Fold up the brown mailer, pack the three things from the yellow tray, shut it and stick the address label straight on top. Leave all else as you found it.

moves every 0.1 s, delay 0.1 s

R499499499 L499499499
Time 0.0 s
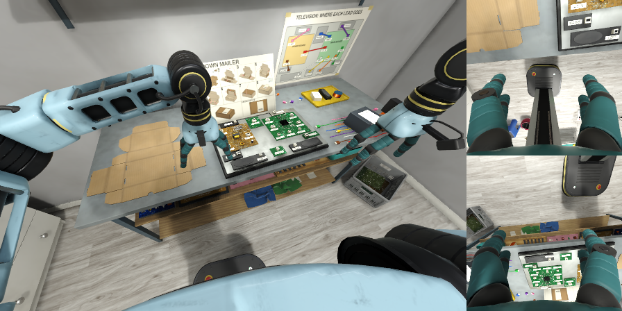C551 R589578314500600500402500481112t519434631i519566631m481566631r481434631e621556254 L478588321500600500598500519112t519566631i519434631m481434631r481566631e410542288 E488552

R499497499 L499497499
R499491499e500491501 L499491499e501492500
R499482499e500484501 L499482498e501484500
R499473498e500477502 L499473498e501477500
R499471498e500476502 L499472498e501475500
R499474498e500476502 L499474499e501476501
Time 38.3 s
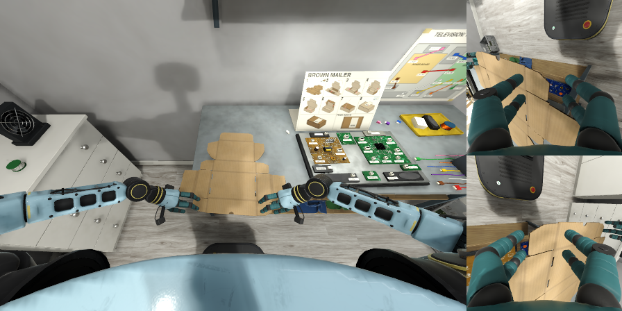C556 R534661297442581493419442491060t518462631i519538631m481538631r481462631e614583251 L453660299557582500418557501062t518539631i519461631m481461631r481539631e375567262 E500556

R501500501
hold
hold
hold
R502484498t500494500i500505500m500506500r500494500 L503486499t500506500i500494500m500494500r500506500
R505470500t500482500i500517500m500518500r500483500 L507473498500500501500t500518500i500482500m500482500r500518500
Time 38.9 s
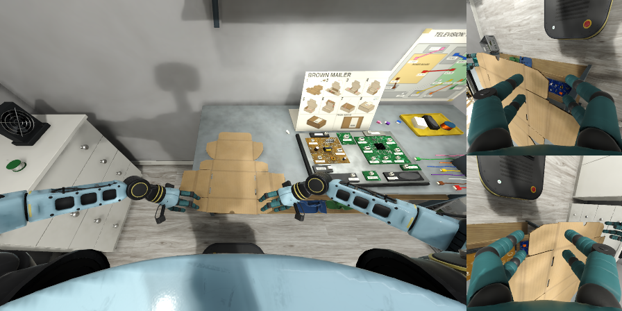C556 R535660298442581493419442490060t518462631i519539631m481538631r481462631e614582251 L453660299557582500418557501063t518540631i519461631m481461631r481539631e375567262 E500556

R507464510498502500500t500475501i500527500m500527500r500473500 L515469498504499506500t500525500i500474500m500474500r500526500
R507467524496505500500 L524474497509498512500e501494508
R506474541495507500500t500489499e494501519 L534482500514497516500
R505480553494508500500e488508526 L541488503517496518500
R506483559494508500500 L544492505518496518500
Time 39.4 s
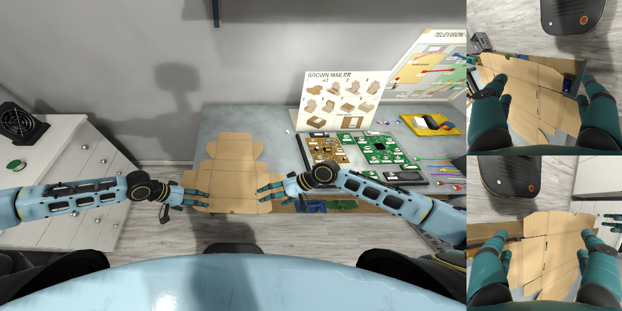C555 R537648306442581493419442497112t518436631i519565631m481565631r481435631e615579256 L461651299545589508411545505112t518565631i519435631m481435631r481565631e376566266 E500556

R507483561494508501500 L545495504519495518500
R510482562493509503500 L544497502518495517500
R513481562491511505500 L543501500517495516500
R515481561490512507500 L541504498516496515500
R515482559489512508500 L539507497515496515500
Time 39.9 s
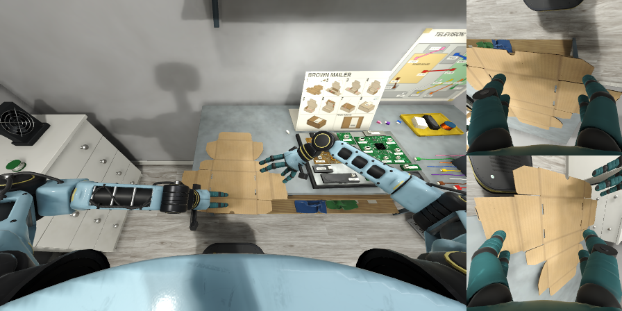C556 R541641331438578491422439514112t518434631i519566631m481566631r481434631e606584269 L477650300522592532402521508112t518566631i519434631m481434631r481566631e394581282 E500556

R514485554489512509500 L535508496515496515500
R511489549491512509500 L531508495514496515500
R508495541501513512500 L527507495510498511500
R504500535512515515500 L523506496
R502506528521516518500 L518507496
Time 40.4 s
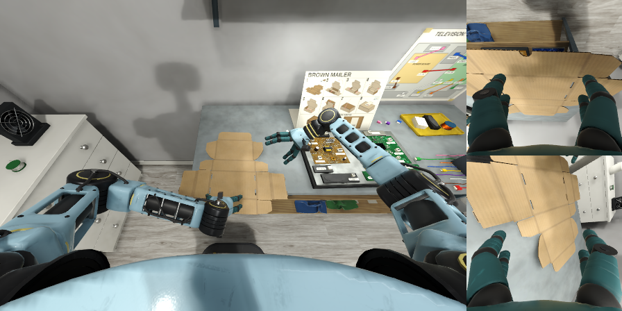C556 R546636352426567495435431532112t518434631i519566631m481566631r481434631e596586279 L490653299503587549400501505112t518566631i519434631m481434631r481566631e416593287 E500556

R500511522525517519500 L514506497501500501500
R497515518527518519500e497527473 L511506498
R495518515527519519500e490531473 L508506499
R495520513527519519500e482534475 L506508499
R496521510525518518500e473534480 L505509499
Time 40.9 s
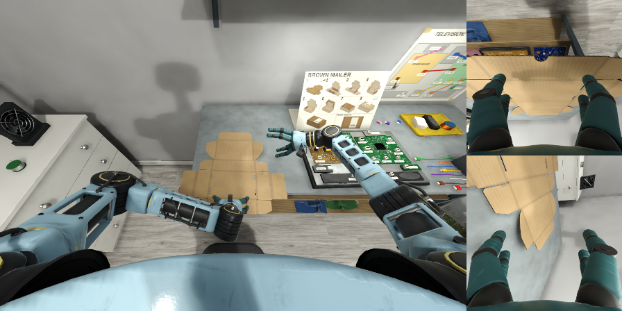C556 R545641362414540532463409516112t518434631i519566631m481566631r481434631e593596270 L495656299502587550400499505112t518566631i519434631m481434631r481566631e421595287 E500556

R496520507518514513500e474525489 L504511499
R496517504 L503513499
R496512502 L501514499
R497506500502502500500 L500515500e503501499
L500515500
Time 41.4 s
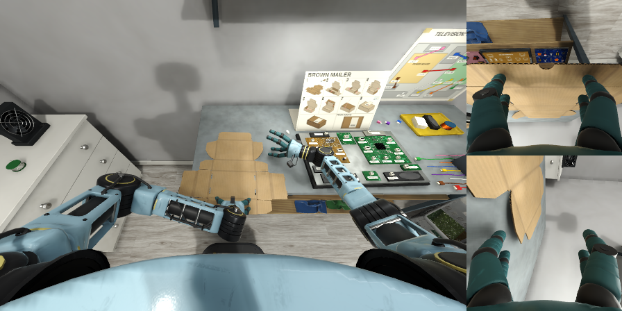C556 R544647365416520550477403501112t518434631i519566631m481566631r481434631e586603269 L497661299502587550400499505112t518566631i519434631m481434631r481566631e423597286 E500556

L499514500
L499511500
hold
hold
hold
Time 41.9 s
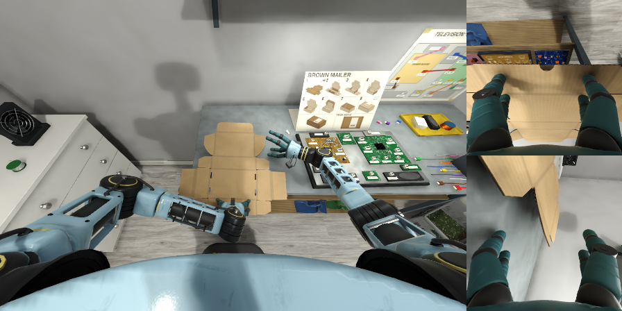C556 R543647365416521550477403501112t518434631i519566631m481566631r481434631e585603268 L497666299502587550400499505112t518566631i519434631m481434631r481566631e424598286 E500556

Lt501501500
hold
Li500500499
hold
R498499499 L499499499
hold
Li500500501
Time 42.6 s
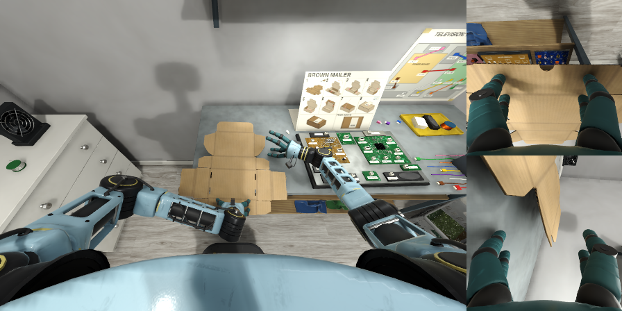C556 R543647365416521550477403501112t518434631i519566631m481566631r481434631e585603268 L497666299502587550400499505112t519567631i519434630m481434631r481566631e424598286 E500556

Lt500499500
hold
L499500500
Lt499500500
R489498499
R471498500
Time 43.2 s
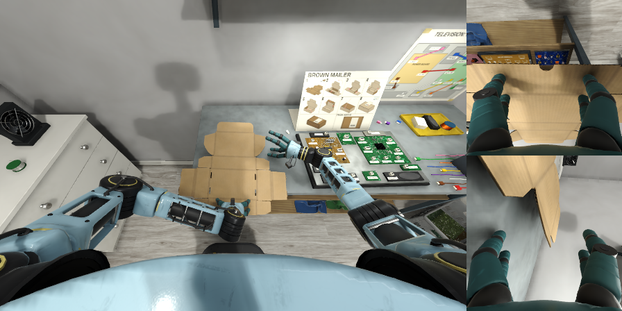C556 R542647365416521550477403501112t518434631i519566631m481566631r481434631e585603268 L497666299502587550400499505112t518566631i519434631m481434631r481566631e423598286 E500556

R454499500 Li500501500
R443499500
R450498500 L499495500501500500500
R467498500 L498487500503500500500
L498480503505500500500
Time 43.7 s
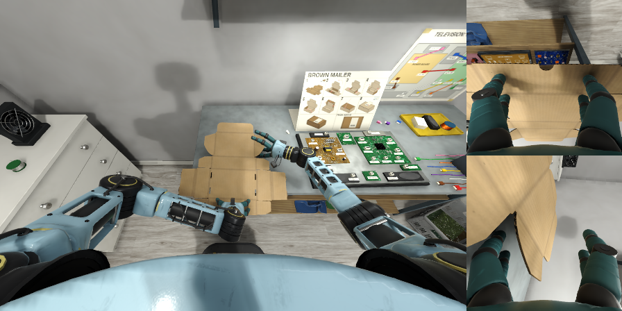C556 R525647366416521550477403501112t518434631i519566631m481566631r481434631e580606268 L497664299502586551400499505112t518566631i519434631m481434631r481566631e424597286 E500556

R494499499 L499477506506500500500t501499501
L501478513510500499500t501500500
L502480522517500499500
Rt501499501 L503485531523500499500
R500499499 L505491538526500499500e513497507
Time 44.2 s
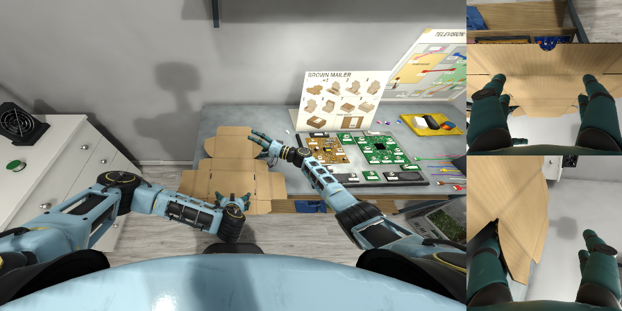C556 R523647366416521550477403501112t518434631i519566631m481566631r481434631e579606268 L497656306503576564400500505112t519566631i519434631m481434631r481566631e424595288 E500556

L505499540525500499500e515498506
Rt500501500 L505506541521500499500
L504511533515500499500
L502514520
L500515508
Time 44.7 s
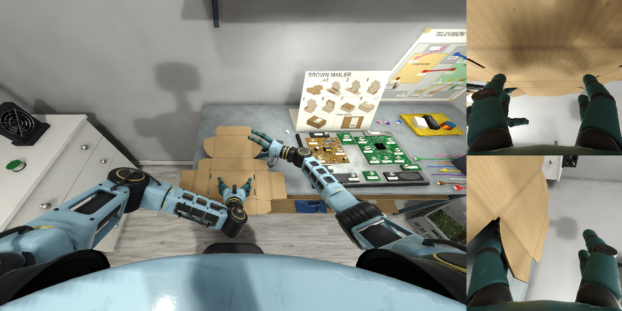C556 R523647366416521550477403501112t519434631i519566631m481566631r481434631e579606268 L499657321504557582400500505112t519566631i519434631m481434631r481566631e429595289 E500556

L499514502
R496498497503498499500 L499512500
R490496494508496496500
R484494491513494493500t500501500 L499508499i500499500
R480493490515492492500
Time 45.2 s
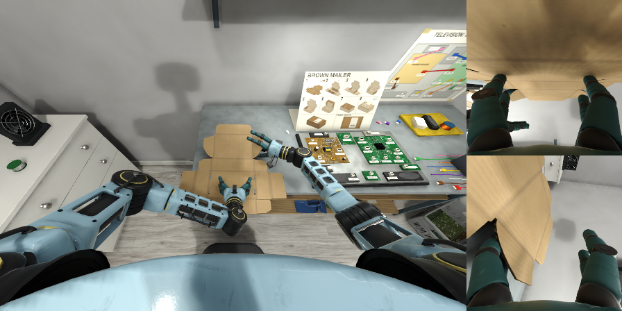C555 R521646365415520549473404494112t519433631i519566631m481566631r481434631e579607268 L500660323504556583400501504112t517567630i519435631m481434631r481566631e430597289 E500556

R482491487517491490500e505501496 Lt501498501
R486488484519489489500e511499494 L499507500500501502500t502498501
R491485480521488488500 Li500498499
R493483478521486488500t499502501 Lt503497501
R495482475523485487500
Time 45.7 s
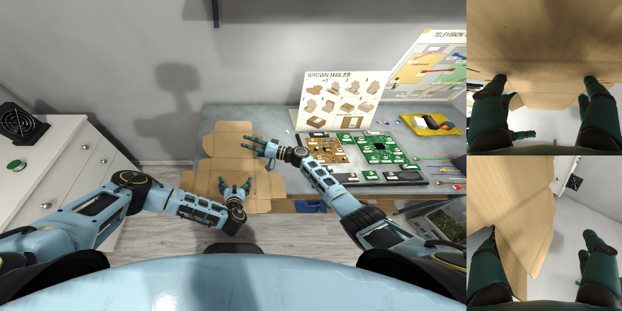C555 R516641359412522542462415465112t519433630i519566631m481566631r481434631e583607265 L500660323504555583400501504112t517567630i519435631m481434631r481566631e429597289 E500556

R497483470526482486500 Li500497499
R498485465528479485500t500502501 Lt503497502
R499485462529478484500 Lt503496502
R501489459530478484500
R502492456529479485500e525490481 Li500497499
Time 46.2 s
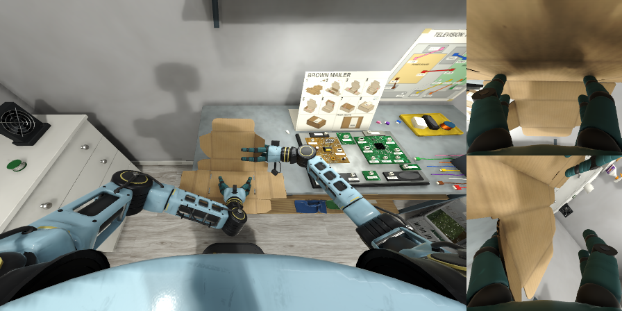C555 R516636345408529528460444427112t518435631i519566631m481566631r481433631e591605259 L500660323504555583400501504112t518567631i519435631m481434631r481566631e430597289 E500556

R503496454528480486500r500501501e525489479
R503498452528481486500 Lt503496502i500497499
R503501454525483487500
R503503457520485487500t501501500
R503506461515486487500 Lt504495501i500496499
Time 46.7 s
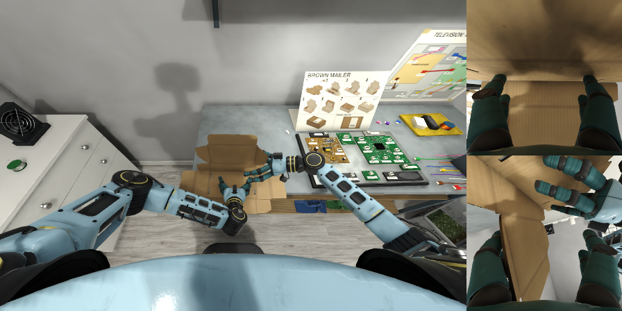C555 R517635327410539518474483405112t518434631i519566631m481566631r481434632e600600250 L500660323504555583400501504112t518567631i519435631m481434631r481566631e430597289 E500556

R503508463512487487500
R503510464510489488500
R502511466508491489500r500500499 Li500497498
R501513469506494490500 Li500497498
R501514473505495491500
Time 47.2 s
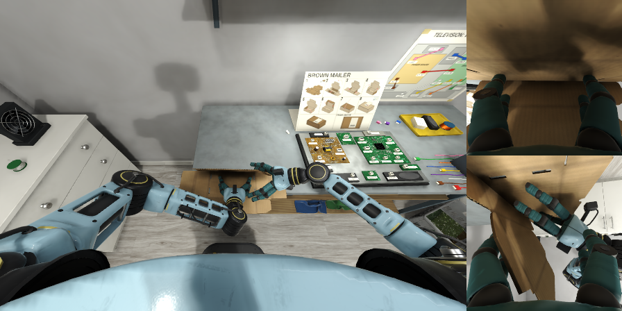C555 R518640312416552512486500401112t519433630i519566631m481566631r481435631e607595244 L500660323504555583400500505112t519566631i519434631m481434631r481566631e430597289 E500556

R501512480504497493500
Rt499503501
R500503494 Lt503495502
Rt499503502
hold
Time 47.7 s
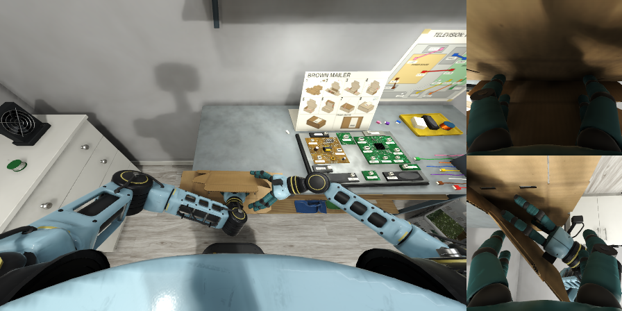C555 R518643307419557512489505401112t518433631i519566631m481566631r481434631e609593242 L500660323504555583400500504112t519566631i519434631m481434631r481566631e430597289 E500556

hold
R499491516496502506500t500502501i500494500m500494500r500507500
R498483534492505511500t501501500i500488500m500488500r500513500
R496479553487511517500i500488500m500489500r500512500 Lt503494502
R494480563483516521500i500489500m500490500r500512500
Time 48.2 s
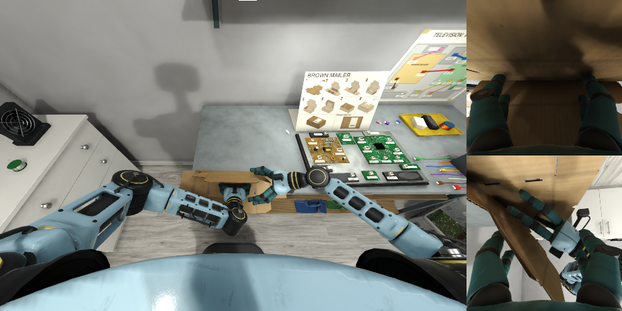C555 R518639315414550513484497401107t519434631i519556631m481556632r481445631e605596246 L500660323504555583400500504112t519566631i519434631m481434631r481566631e430597289 E500556

R494486562478518521500i500489500m500490500r500512500e472521527
R494493556475519518500i500489500m500490500r500512500
R495497552474519515500i500489500m500490500r500511500 Li500497500
R496500548473519514500i500496500m500490500r500505500
R500501542472520514500i500496500m500497500r500504500
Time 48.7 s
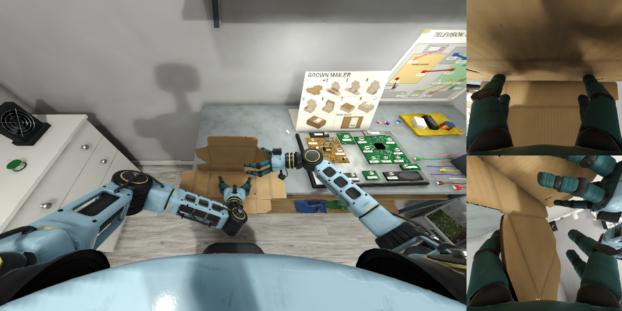C555 R516634338408533522466459415092t519434631i519542631m481542632r481460631e595603257 L500660323504555583400500504112t519566631i519434631m481434631r481566631e430597289 E500556

R506502535472520514500i500496500m500496500r500502500
R518500526479515510500t500505502i500494500m500495500r500506500
R529496518t500508502i500490499m500490499r500511499
R540491510t500509502i500489499m500490499r500512499e515490498 Li500497498
R547489503t500509501i500489498m500489498r500511498e521487494
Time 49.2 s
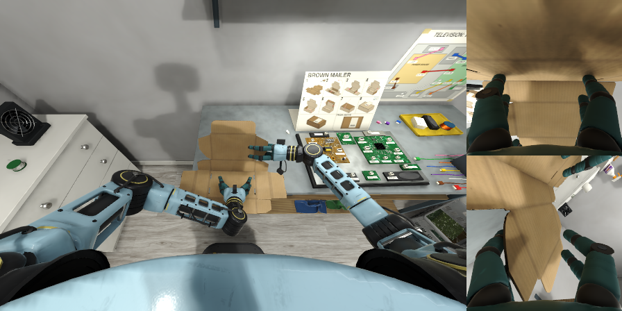C555 R524633348409527530459435436075t519441633i519533631m481533631r481470631e593603260 L500660323504555583400500505112t519566631i519434632m481434631r481566631e430597289 E500556

R548487498500501500500t500504498i500505500m500505500r500492500e522486490 Li500498498
R543488494499501499500t500505498e522486487
R533488489493505491500t500506498
R521489484486510482500t500509499
R510489478481513475500t500510499m500502500
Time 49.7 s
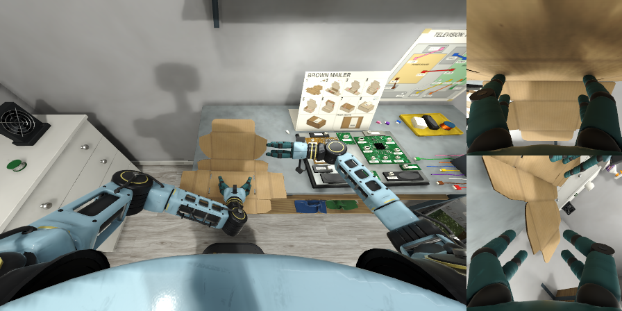C555 R540629345413537533451434443069t519452631i519537631m481537631r481463631e604595254 L500660323503555583400500504112t519566631i519434630m481434631r481566631e430597289 E500556

R502490474479514472500t500503500i500495500m500495500r500506500
R498490472478515471500t500515499i500475495m500475495r500525495
R496491472477516471500t500505500i500502500m500501500r500499500
R497492473477517471500i500508501r500492501 Li500498500
R497492475478517470500
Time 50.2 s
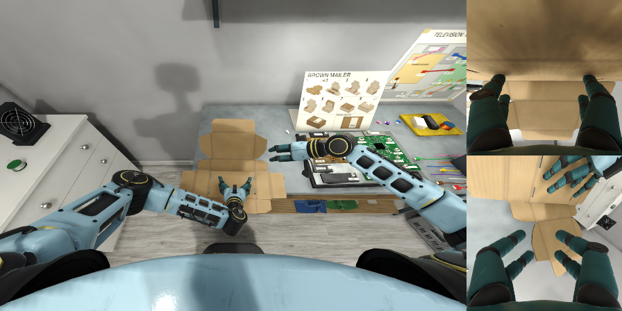C555 R540626334442576530418448475052t519463631i519532631m481531631r481468630e615578256 L500660323503555583400500504112t519566631i519434631m481434631r481566631e430597289 E500556

R497492476478517470500
R498492478479516471500m500503500
R498494484484512478500
R499496491
hold
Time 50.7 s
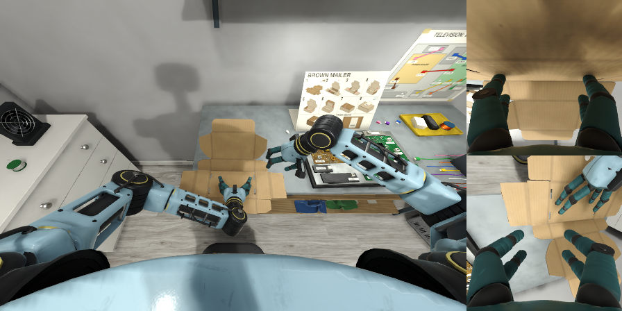C555 R540624326476596516403475503059t519462631i519538631m481538631r481462631e610581267 L500660323504555583400500504112t519566631i519434631m481434631r481566631e430597289 E500556

hold
hold
hold
R490501501499499499500 L499498494t501486501i500512500m500512500r500488500
R481503502498499497500 L499490489499500501500t500487500
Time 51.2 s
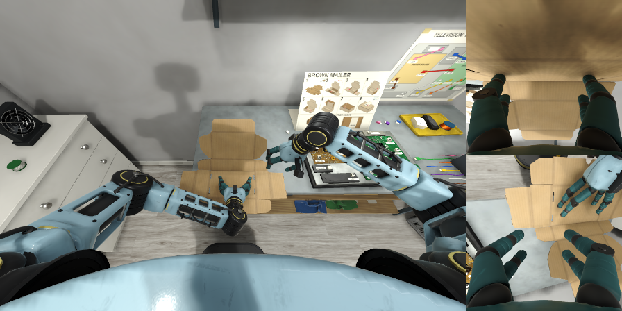C555 R539624325478597514403477503059t519462631i519538631m481538631r481462631e608581268 L499660323504555583400500505112t519564631i519434631m481437632r481563632e430597289 E500556

R472505502498499496500 L498483481t500488500i500513500m500511499r500490499
R468506501498499496500 L498479475500499500500t500490499i500511500m500510499r500490499
R466509500498499495500 L498483463t500489500i500511500m500511500r500489500e501503497
R465513500498500494500 L499490453t500488500i500512500m500512500r500488500e506508493
R464517501499500494500 L500497444t500495500i500511500m500505500r500490500e510514487
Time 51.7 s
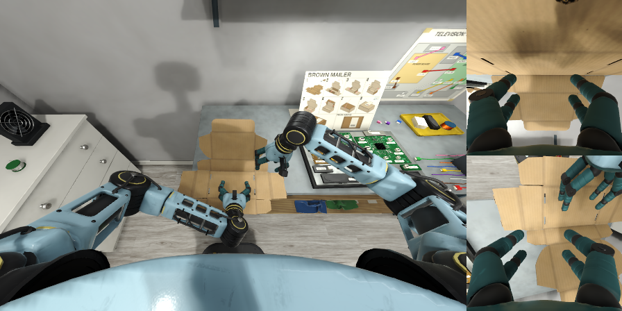C556 R527627326484598510401484503059t519462631i519538631m481538631r481462631e597587277 L499654311503556583400499504073t519543631i519454631m481455631r481546631e429597288 E500556

R463520502499500494500 L500502439t500496500i500504500m500504500r500496500
R464523502499500494500 L500507439t500499500i500500499m500501500r500500499e509525471
R464526502499500494500 L501511444t500487499i500517498m500519498r500483498e505528464
R467530502499500494500 L502516456501500500500t500499500i500503500m500503500r500498500e502527462
R470534503499500494500 L502521469502500500500e501523464
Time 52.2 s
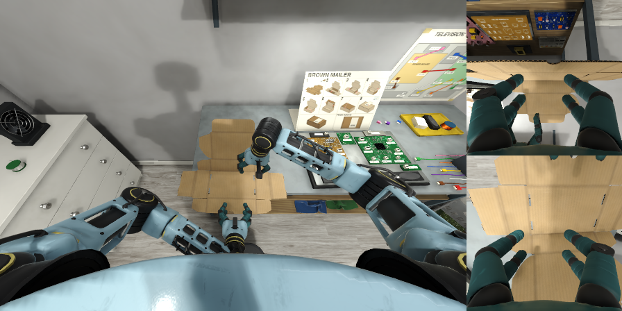C556 R513637327493599508400492503059t519462631i519538631m481538631r481462631e582592284 L499656289503556583400500504051t519534631i519467631m481467631r481533631e432607276 E500556

R474540504498500494500 L502524486503500500500e500517471
R477545506498500494500 L503524501503500500500m500497500r500503500
R481550508 L503520518504500500500
R486552510 L502515529504500499500i500499500
R492542507 L501509525
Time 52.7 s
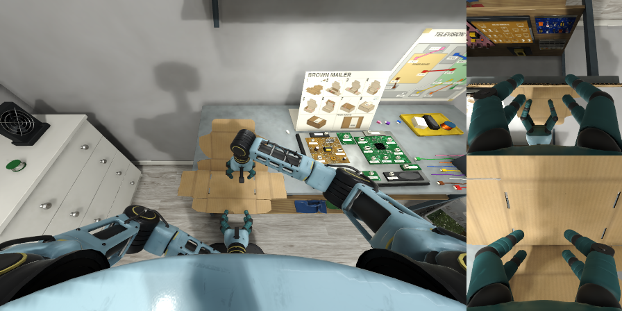C556 R504655331500600504400500504059t519462631i519538631m481538631r481462631e569595287 L500665290502551586400499503061t519539631i519462631m481461631r481539631e433611270 E500556

R496528503 L500504515502500500500
R499516500 L500501505
R500511499
hold
hold
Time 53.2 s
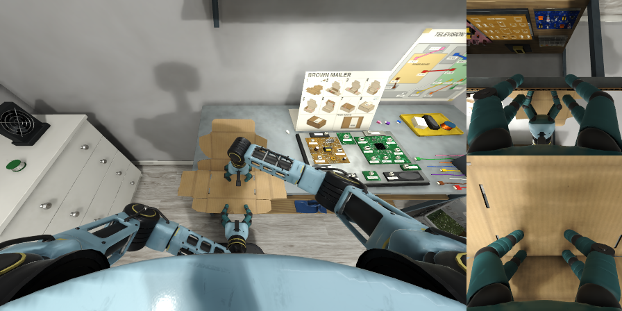C555 R503662332500600505400499504060t519462631i519537631m481538631r481462631e566597287 L500666294502550587400499503061t519539631i519461631m481461631r481539631e433610271 E500556

hold
Ri500501500
hold
Rt499501501
L500496500
Ri500502501 L500490502
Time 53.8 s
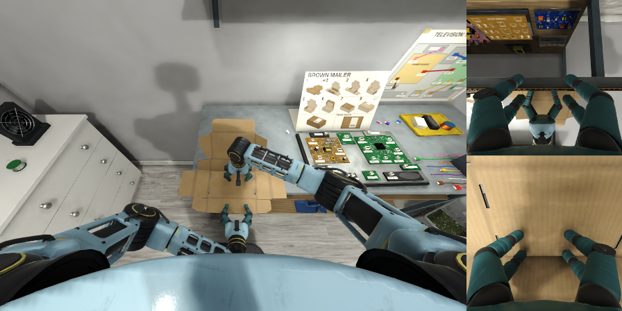C555 R503662332500600504400500504060t519462631i519537631m481538631r481462631e565597287 L501666294502550587400499503061t519539631i519461631m481461631r481539631e433610271 E500556

L500485503
L500482504
L500478506
L500474509
L501471514
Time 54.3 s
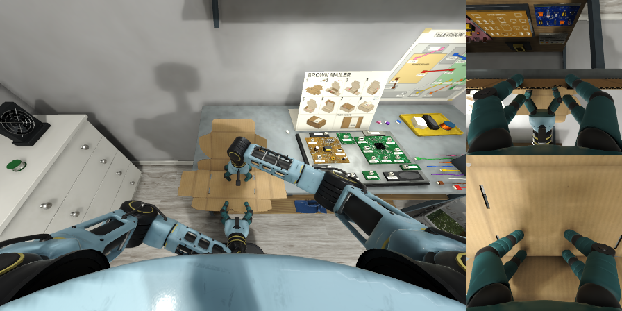C555 R503662332500600504400500504060t518462631i519538631m481538631r481462631e565597287 L501659296503550586400499504062t519539631i519461631m481461631r481539631e431609274 E500556

L501472519t499500500i500499500e495489516
Rt500501501 L501476524
L501480529
Ri500503501 L501487532501500499500
L501493533
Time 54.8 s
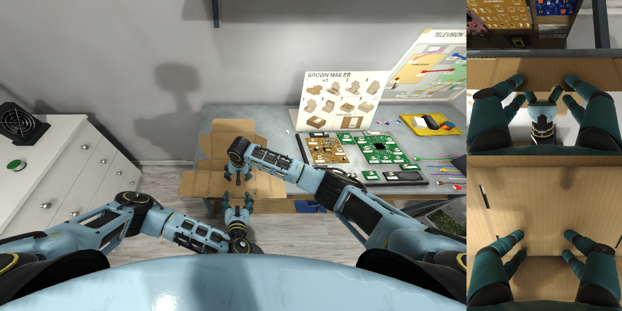C555 R503662332500600504400500504060t518462631i519538631m481538631r481462631e565597287 L501650305503551586400499504062t518539631i519461631m481461631r481539631e429605279 E500556

L500499531
L500503527
L500506522
L500507517
L499506512
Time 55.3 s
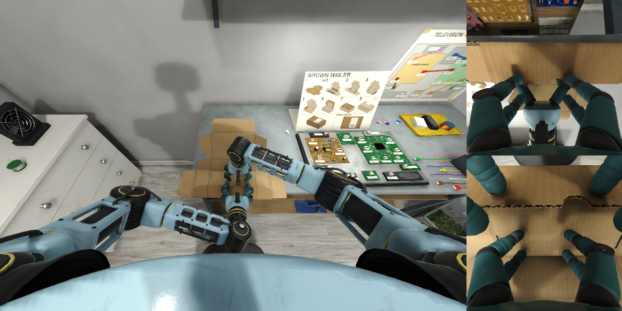C555 R503662332500600504400500504059t519462631i519538631m481538631r481462631e565597287 L502651314503550586400500504063t518539631i519460631m481461631r481539631e428603282 E500556

L499505508
hold
Li500501500
Ri500503500
hold
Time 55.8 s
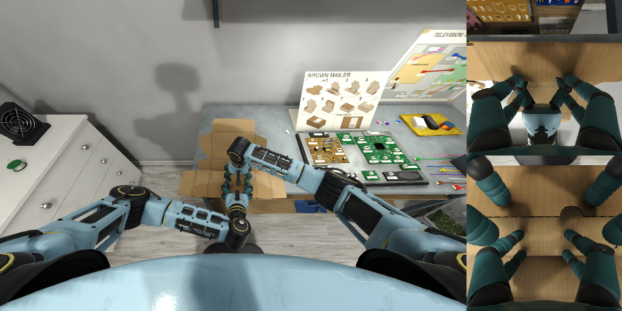C555 R503662333500600505400500504060t518462631i519538631m481538631r481462631e565597287 L501652316503550586400500504063t518539631i519460631m481461631r481539631e428603282 E500556

Lt501500500
L500500500t500495500i500506501m500505500r500495500
L499495489
Rt501500500 L499492477499500500500t500495500i500505500m500505500r500495500e501502498
L499494467496500501500t500495500i500505500m500505500r500495500
L499499464492500501500t500495500i500505500m500505500r500495500
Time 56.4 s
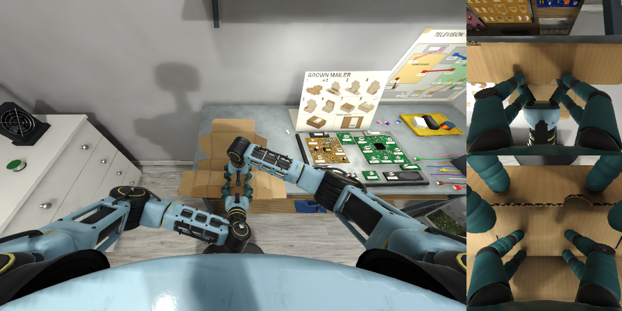C555 R503662332500600504400500503060t519462631i519538631m481538631r481462631e565597287 L501650310503551586400500504053t518533631i519464631m481466631r481534631e427603281 E500556

L499504465490499501500t500495500i500505500m500505500r500495500
L496504470485499500500t500495500i500505500m500505500r500495500
L487492479476499501500t500495500i500505500m500505500r500495500
Rt500500501 L477480490468500500500t500495500i500505500m500505500r500495500
Ri500503501 L468475503465501498500t500495500i500505500m500505500r500495500
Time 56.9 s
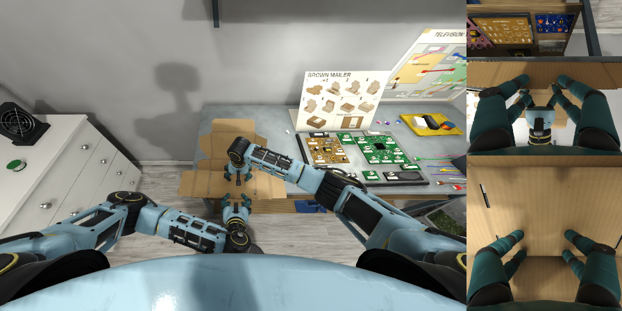C555 R503662332500600504400500503060t519462631i519538631m481538631r481462631e565597287 L497649299502572570400499503038t518526631i519471631m481473631r481527631e423604279 E500556

L463476515466503495500t500495500i500505500m500505500r500495500e445471507
Rt499500500 L460482526468503493500t500495500i500505500m500505500r500495500e443465505
L458486534469503492500t500495500i500505500m500505500r500495500
L456489538469503492500t500495500i500505500m500505500r500495500
L454491540471502490500t500495500i500505500m500505500r500495500
